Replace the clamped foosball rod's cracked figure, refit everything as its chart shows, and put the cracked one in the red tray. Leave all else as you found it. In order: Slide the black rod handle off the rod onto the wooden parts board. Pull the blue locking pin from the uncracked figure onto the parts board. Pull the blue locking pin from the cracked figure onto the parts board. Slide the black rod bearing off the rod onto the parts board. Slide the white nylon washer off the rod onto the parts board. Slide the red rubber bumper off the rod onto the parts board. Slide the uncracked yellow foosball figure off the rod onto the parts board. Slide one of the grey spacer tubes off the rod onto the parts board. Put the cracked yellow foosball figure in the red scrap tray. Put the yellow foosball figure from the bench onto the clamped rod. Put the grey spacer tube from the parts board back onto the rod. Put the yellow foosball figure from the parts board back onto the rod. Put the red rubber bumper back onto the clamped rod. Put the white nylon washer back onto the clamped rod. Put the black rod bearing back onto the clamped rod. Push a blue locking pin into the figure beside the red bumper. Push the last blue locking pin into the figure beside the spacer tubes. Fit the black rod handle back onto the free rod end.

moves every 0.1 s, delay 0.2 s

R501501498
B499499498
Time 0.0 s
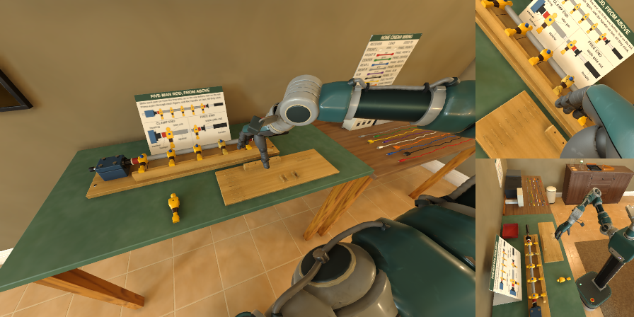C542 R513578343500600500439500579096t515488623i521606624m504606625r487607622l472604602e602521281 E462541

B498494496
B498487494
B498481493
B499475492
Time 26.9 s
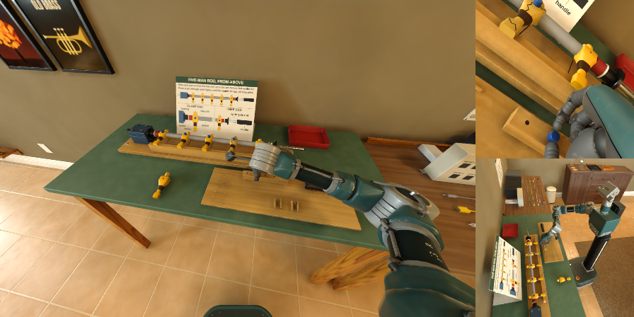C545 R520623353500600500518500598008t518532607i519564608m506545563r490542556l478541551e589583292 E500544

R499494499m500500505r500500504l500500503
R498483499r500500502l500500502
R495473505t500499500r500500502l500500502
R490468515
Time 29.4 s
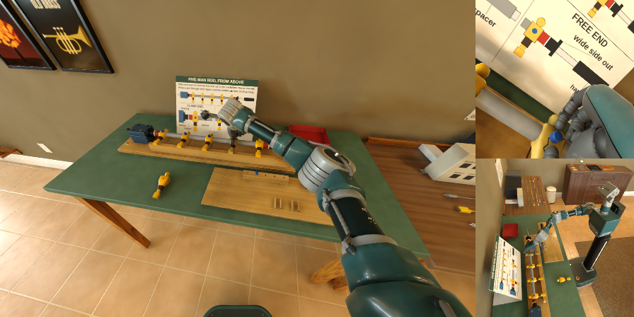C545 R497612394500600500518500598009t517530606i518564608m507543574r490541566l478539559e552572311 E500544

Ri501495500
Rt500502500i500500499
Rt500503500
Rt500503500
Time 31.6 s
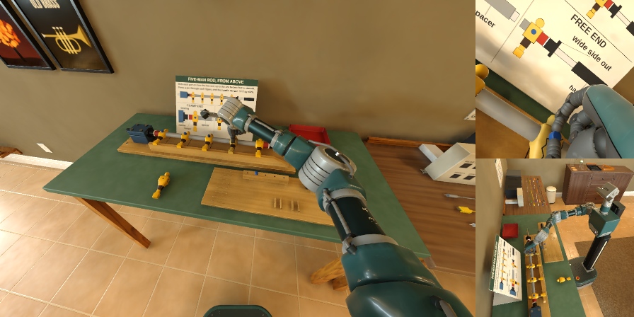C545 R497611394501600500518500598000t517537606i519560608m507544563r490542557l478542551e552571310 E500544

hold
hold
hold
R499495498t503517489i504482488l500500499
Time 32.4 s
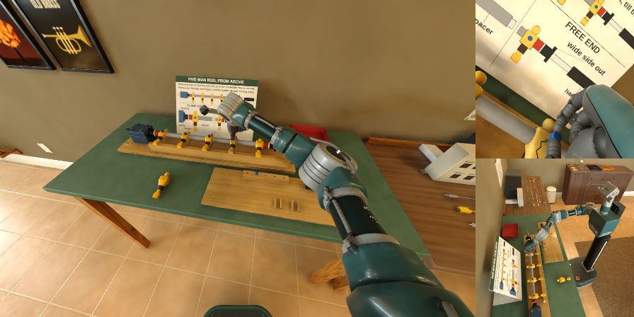C545 R497607394500600500518500598000t518537606i520560609m507545562r490543555l478542550e552570311 E500544

R512503463i500493496r500500501e532509491
R515509456e536511488
R516509453t502507497i501492496l501499501
R515511452t501508496i501492495
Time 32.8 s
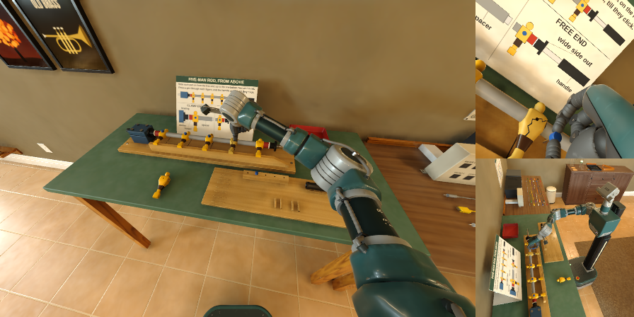C545 R501603384500600501518499598001t518536606i519559608m507546562r490544555l477543550e561570309 E500544

R515511453i501491495
R513514458
R511516465
R506518478
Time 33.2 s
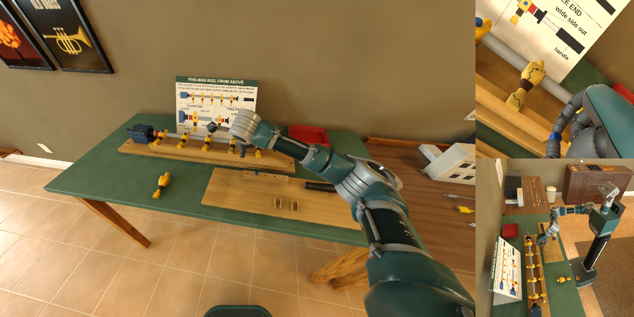C545 R508607364500600501518499598001t518536606i518559608m507546562r490543556l478542551e575576303 E500544

R502516490e510505492
R499510496
hold
hold
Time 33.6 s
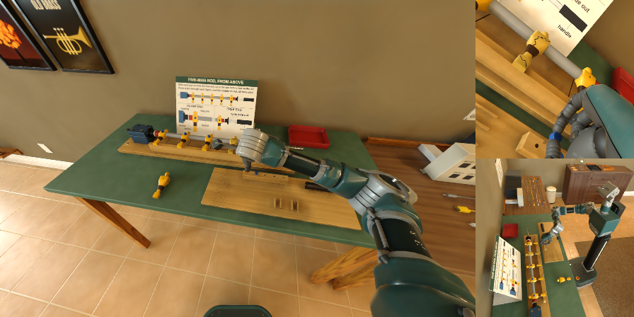C545 R511614354500600500518500598001t518536606i518559608m507546562r490543556l478542551e581580298 E500544

hold
R499503499
R498505499
R498506499
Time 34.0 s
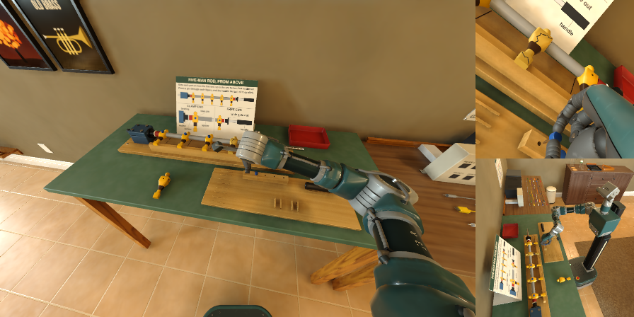C545 R511615354500600500518500598001t518536606i518559608m507546562r490543556l478542551e581580298 E500544

R498505499
R499506499
R499506499
R499508499
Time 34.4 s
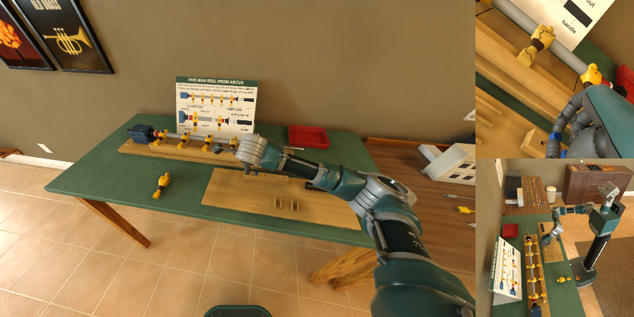C545 R511617354500600500518500598001t518536606i518559608m507546562r490543556l478542551e581581298 E500544

R499510499t501508497
R499511498
R499510498
hold
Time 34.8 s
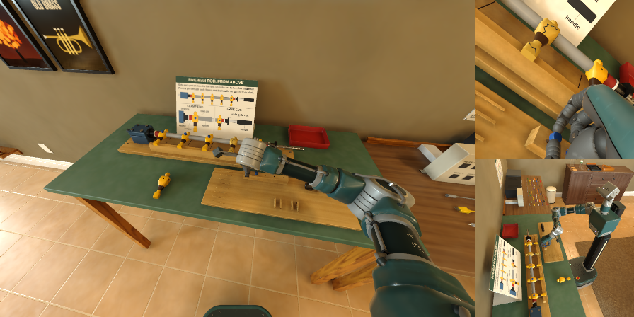C545 R511621354500600500518500598001t518536606i518559608m507546562r490543556l478542551e581583297 E500544

hold
hold
Rt501504499i501495498
Rt500500499i500499500
Rt500499500i500501500
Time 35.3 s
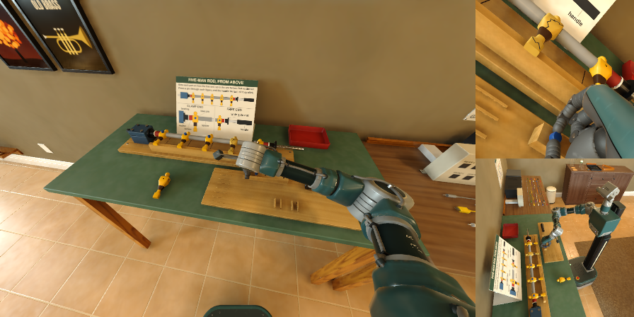C545 R511623354500600500518500598001t518536606i518559608m507546562r490543556l478542551e581584297 E500544

Rt500498500i500502500
Rt500498500i500503499
Rt500497501i500503499
Rt500494501i499505500m500499504r500498504l500499503
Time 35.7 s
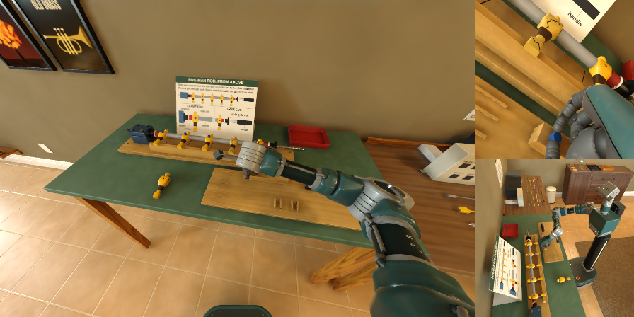C545 R511623354500600500518500598003t518535607i518561609m507546562r490543556l478542551e581584297 E500544

Ri499504500m500499506
Rm500500506r500498507l501498506
Rt500499499m500500506r500500504
R499495499m500499505r500500504l500500503
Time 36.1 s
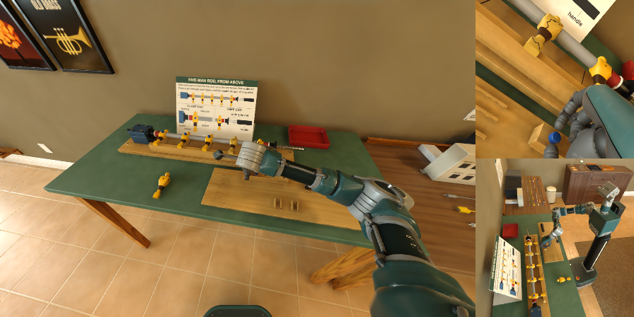C545 R511623354500600500518500598011t518529607i517566608m507545566r490542559l478541553e581584297 E500544

R499486499m500499504r500500502l500500502
R498473499m500499503r500500502
R498462499
R501459501r500499501l501500501e502479506
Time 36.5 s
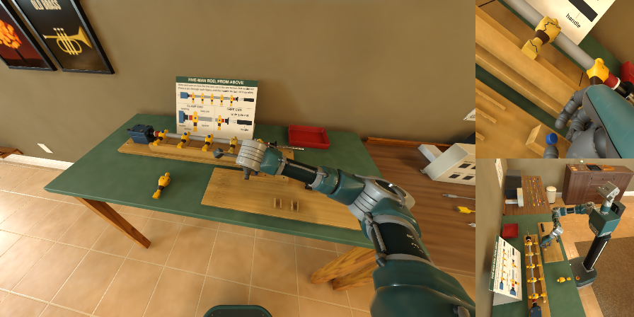C545 R511620354500600500518500598012t518528606i517566608m507544572r490541564l478540558e581583297 E500544

R505463506r500499501e505479504
R512473514
R518486521
R519495522
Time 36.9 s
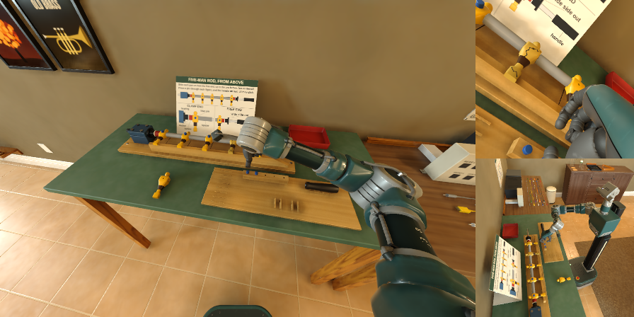C545 R512604356500600500518500598012t518528606i517566608m507543574r490540565l479539559e581574300 E500544

R515498517
R508500509
hold
hold
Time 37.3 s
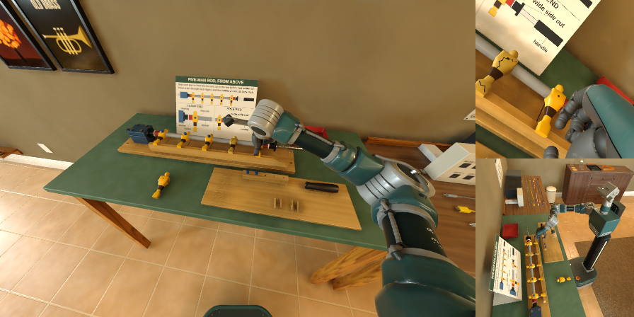C545 R520600364500600500518500598012t518528606i517566608m507543574r490540566l479539559e584572299 E500544

hold
R499500499
hold
Rt500497504i499504506
Rt500487514i497515515
Rt501475518i498530516
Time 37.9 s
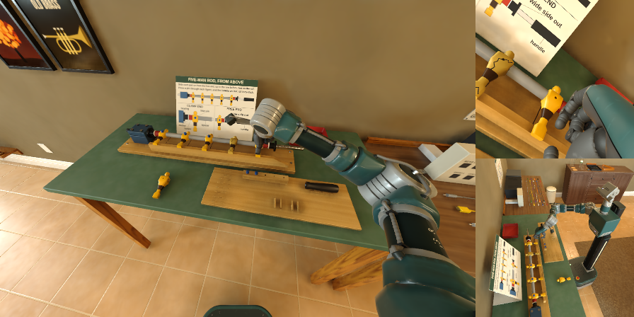C545 R521600366500600500518500598012t518528607i517567608m507543574r490540566l479539559e584572299 E500544

Rt500468512i499532508
Rt500473503i501521501
Rt497485499i501509499
Rt497493498
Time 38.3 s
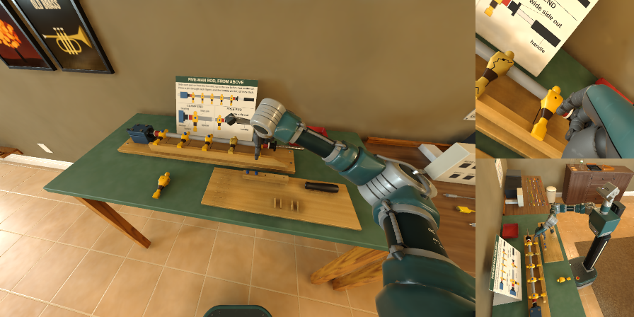C545 R521600366500600500518500598058t518499625i514601625m507543574r490540566l479539559e584572299 E500544

hold
hold
hold
hold
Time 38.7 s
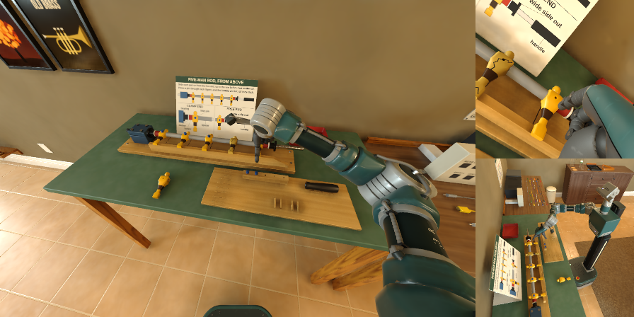C545 R521600366500600500518500598072t515488623i515605624m507543574r490540566l479539559e584572299 E500544

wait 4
R507500508t500508502i500490502
R516501519t500513502i500485502
R524501529t500514501i500484501
R529502535i500488500
R530505535t500505500i500489500
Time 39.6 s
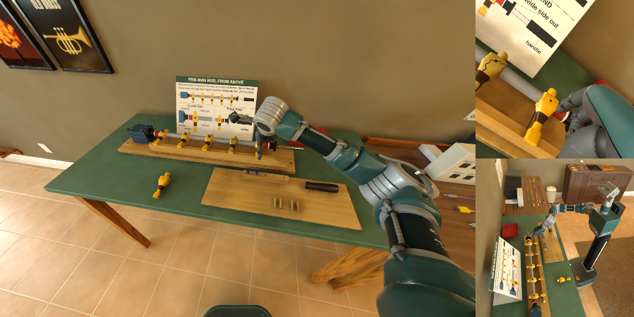C545 R524600370500600500518500598061t515494624i515596625m507543574r490540566l479539559e585571299 E500544

R526509531i500495500e500499500
R516514519t500502498i500495500
R506516507t500508500i500496500
R500511501t500511500
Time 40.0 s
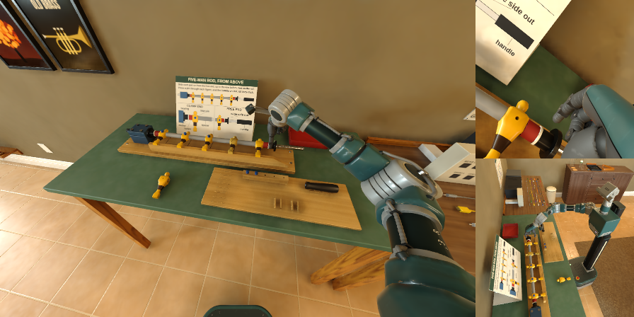C545 R537602385500600499518501598043t515504625i515582626m507543574r490540566l479539559e585570298 E500544

R499504499t500503500i500496500
Ri500499500
Rt500503500
Rt500504500i500498500
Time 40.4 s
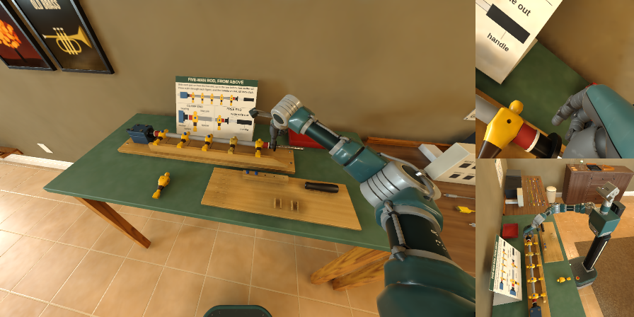C545 R539607387500600500518500598033t515513625i515578626m507543574r490540566l479539559e585572298 E500544

R498506498t500505500i500495500
R498512498t500505500
R498514498t500505500i500495500
R498512498t500505500i500495500
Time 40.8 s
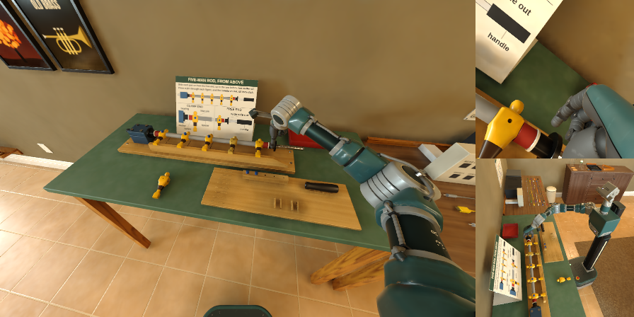C545 R539608387500600500518500598029t515515625i515575626m507543574r490540566l479539559e585573298 E500544

R499506499t500505500i500495500
R499502499t500505500i500495500
Rt500505500i500495500
Rt500505500i500494500
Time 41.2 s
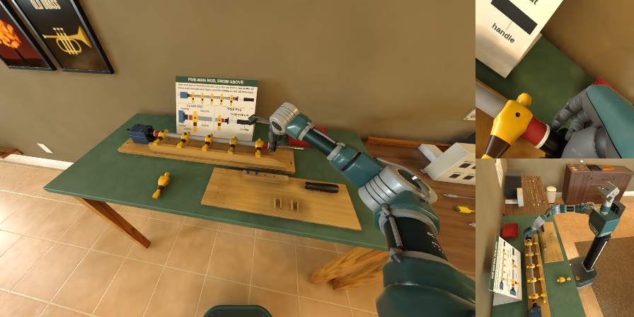C545 R539613387501600500518500598020t515521625i516569626m507543574r490540566l479539559e585575297 E500544

Rt500505500i500499500
R500499498t500505500
R510499496t500504499i501492498
R522500494t501511497i502484496m500500498r500500498l500500498
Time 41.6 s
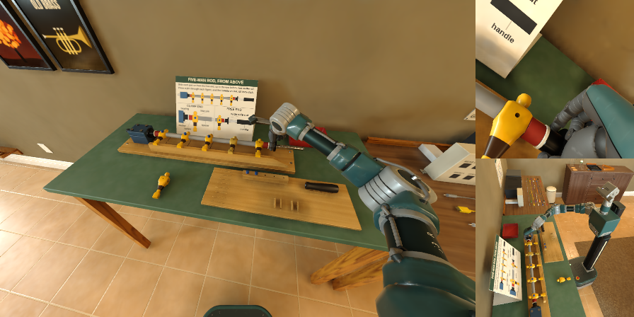C545 R539613387500600500518500598014t515526625i515566626m507543574r490540566l479539559e585575297 E500544

R536500492t501518494i503477492m500500497r500500497
R545499490t501520494i503477492m500500497l500500497
R549499489m500500497r500500497e526496478
R550499489m500500497r500500497l501501498e525494477
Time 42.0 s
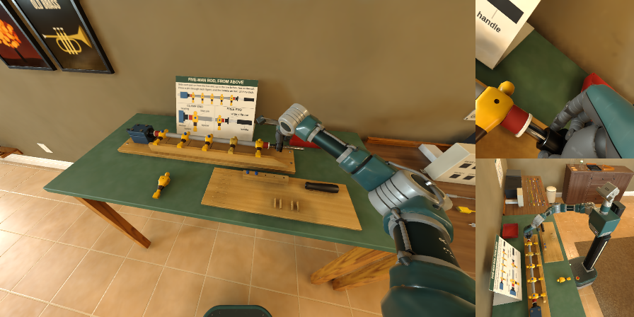C545 R548613385501600500518500598011t516527624i515565626m507543572r490540564l479539558e591575293 E500544

R549499489m500500497l501501498
R546499489m500500497r500500497l501501498
R535498484
R521497478m500500497r500501497l500500498
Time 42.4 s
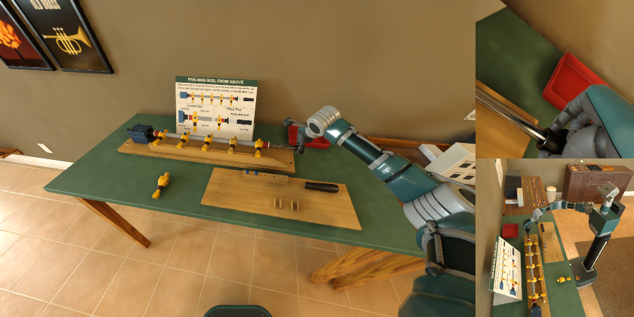C545 R570613381500600500518500598011t515528624i515564626m507544569r490540561l479540555e603573282 E500544

R502496469
R488495461500500499500t502520494m500500497l500500498
R480495455499500498500
R477496453499500498500m500501498r499501499l500501499
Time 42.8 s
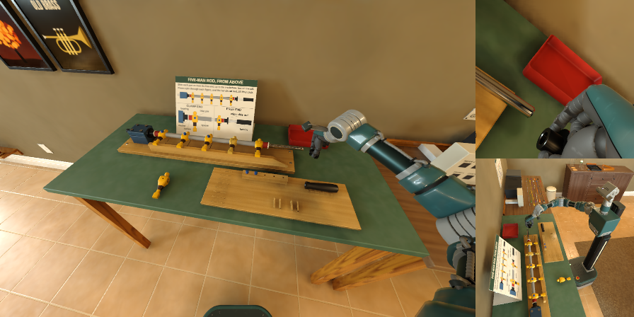C545 R580612372500600500518500598011t515528624i515564626m507544565r490541558l479541553e610571272 E500544

R476498453499500497500e510492482
R476499453498500497500e507493486
R475499453498500496500r500502499
R474500453498500496500
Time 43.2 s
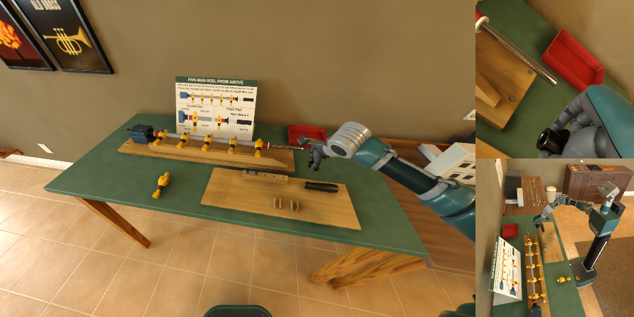C545 R571610353504600500518499598012t515528624i515564626m507545563r490542557l478541551e616568262 E500544

R474500454499500496500
R475502455499500496500
R479509461498500497500
R483517470498500497500
